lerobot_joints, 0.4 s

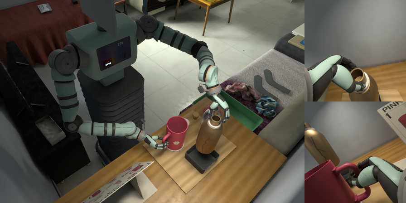R joints 22 22 -60 85 113 33 -14, 462 24 932, 38 89 -26, 92 -40 0, 5, tips 13 30 105, 18 48 105, 3 48 105. L joints 63 45 -43 89 71 -86 106, 616 155 1181, 18 -42 -89, -92 -39 0, 34, tips 13 -15 104, 17 -61 105, 3 -62 105. Torso joints 395. Base. Camera 860 -420 1924, -50 43 -75, 63 77 2
{"right_j1.pos": 21.7, "right_j2.pos": 21.9, "right_j3.pos": -59.6, "right_j4.pos": 85.3, "right_j5.pos": 113.5, "right_j6.pos": 33.0, "right_j7.pos": -13.8, "right_grip.pos": 7, "right_thumb_x.pos": 13.0, "right_thumb_y.pos": 30.2, "right_thumb_z.pos": 104.6, "right_index_x.pos": 18.2, "right_index_y.pos": 48.3, "right_index_z.pos": 104.8, "right_middle_x.pos": 3.1, "right_middle_y.pos": 48.2, "right_middle_z.pos": 104.8, "left_j1.pos": 62.7, "left_j2.pos": 45.4, "left_j3.pos": -43.0, "left_j4.pos": 89.5, "left_j5.pos": 70.6, "left_j6.pos": -85.8, "left_j7.pos": 106.1, "left_grip.pos": 42, "left_thumb_x.pos": 12.7, "left_thumb_y.pos": -15.3, "left_thumb_z.pos": 104.3, "left_index_x.pos": 17.3, "left_index_y.pos": -61.1, "left_index_z.pos": 104.9, "left_middle_x.pos": 3.0, "left_middle_y.pos": -62.2, "left_middle_z.pos": 105.3, "t1.pos": 395.1, "forward.pos": 0.0, "left.pos": 0.0, "turn_left.pos": 0.0}

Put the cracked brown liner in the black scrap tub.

{"right_j1.pos": 21.6, "right_j2.pos": 21.9, "right_j3.pos": -59.6, "right_j4.pos": 85.4, "right_j5.pos": 113.4, "right_j6.pos": 33.0, "right_j7.pos": -13.7, "right_grip.pos": 6, "right_thumb_x.pos": 12.6, "right_thumb_y.pos": 31.0, "right_thumb_z.pos": 104.2, "right_index_x.pos": 18.2, "right_index_y.pos": 48.4, "right_index_z.pos": 104.8, "right_middle_x.pos": 3.1, "right_middle_y.pos": 47.5, "right_middle_z.pos": 104.9, "left_j1.pos": 57.4, "left_j2.pos": 43.6, "left_j3.pos": -44.6, "left_j4.pos": 89.1, "left_j5.pos": 62.3, "left_j6.pos": -80.2, "left_j7.pos": 106.6, "left_grip.pos": 24, "left_thumb_x.pos": 14.9, "left_thumb_y.pos": -41.2, "left_thumb_z.pos": 96.8, "left_index_x.pos": 16.8, "left_index_y.pos": -43.6, "left_index_z.pos": 100.0, "left_middle_x.pos": 3.6, "left_middle_y.pos": -51.6, "left_middle_z.pos": 102.2, "t1.pos": 395.2, "forward.pos": 0.0, "left.pos": -0.2, "turn_left.pos": 0.0}
